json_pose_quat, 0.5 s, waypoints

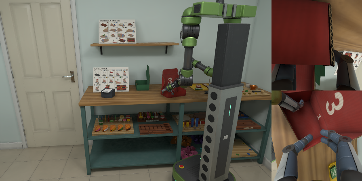R 495 -76 1038, 51 24 -83, 84 -37 41, 20, tips 0 -19 145, 12 18 146, -12 18 146. L 535 96 923, 74 -1 -67, 4 100 3, 29, tips 0 24 145, 12 -22 146, -12 -22 146. Base. Camera -1032 1237 1542, 85 -43 -30, -45 -89 -1
{"right": {"position": [0.495, -0.076, 1.038], "rotation": [0.053, 0.775, 0.559, 0.290], "gripper": 0.020, "thumb": [0.000, -0.019, 0.145], "index": [0.012, 0.018, 0.146], "middle": [-0.012, 0.018, 0.146]}, "left": {"position": [0.535, 0.096, 0.923], "rotation": [0.405, 0.025, 0.914, 0.007], "gripper": 0.029, "thumb": [0.000, 0.024, 0.145], "index": [0.012, -0.022, 0.146], "middle": [-0.012, -0.022, 0.146]}, "base": [0.000, 0.000, 0.000]}

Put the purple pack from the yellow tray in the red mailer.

{"right": {"position": [0.479, -0.192, 1.027], "rotation": [0.165, 0.419, 0.859, 0.242], "gripper": 0.070, "thumb": [0.000, -0.044, 0.145], "index": [0.012, 0.043, 0.146], "middle": [-0.012, 0.044, 0.147]}, "left": {"position": [0.514, 0.100, 0.977], "rotation": [0.257, 0.038, 0.965, -0.048], "gripper": 0.021, "thumb": [0.000, 0.020, 0.145], "index": [0.012, -0.018, 0.146], "middle": [-0.012, -0.018, 0.146]}}
